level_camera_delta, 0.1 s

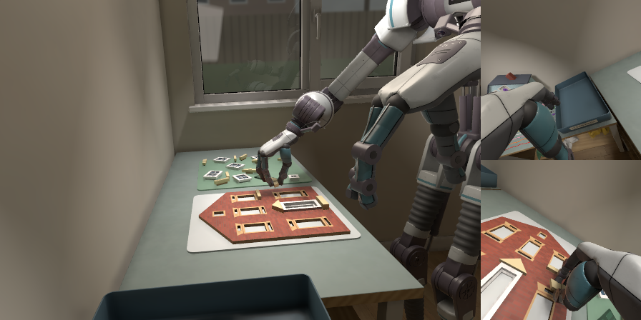R 96 354 1027, -2 100 -1, -100 -2 -4, 11, tips 21 39 153, 30 69 155, 5 70 155. L 200 136 375, 0 100 0, 95 0 30, 119, tips 21 13 152, 30 -130 154, 6 -130 154. Base. Camera 418, -1 26 96, 100 5 0

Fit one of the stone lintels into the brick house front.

R504513480500502500489t503518494i499488496m500495498 L500500500500500500500 B500500500
